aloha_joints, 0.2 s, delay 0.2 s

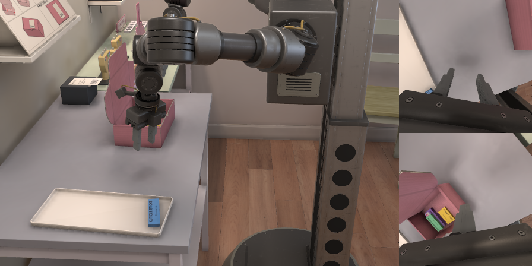R joints 107 38 -108 120 -65 -4 21, 510 -204 150, 24 17 -96, -46 -85 -26, 0. L joints 112 45 -121 123 -61 -2 -48, 474 277 116, 14 -10 -98, -55 -84 1, 47. Torso joints 681. Base. Camera 149 1578 798, 11 -89 -44, -99 -12 -2
[1.956, 0.777, -2.119, 2.151, -1.061, -0.031, -0.833, 0.43, 1.874, 0.664, -1.884, 2.099, -1.143, -0.068, 0.365, 0.00, 0.681, 0.000, 0.000, 0.000]

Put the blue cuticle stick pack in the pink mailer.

[1.984, 1.034, -2.155, 2.125, -1.100, 0.045, -1.439, 0.43, 1.873, 0.664, -1.885, 2.099, -1.142, -0.070, 0.365, 0.00, 0.681, 0.000, 0.000, 0.000]
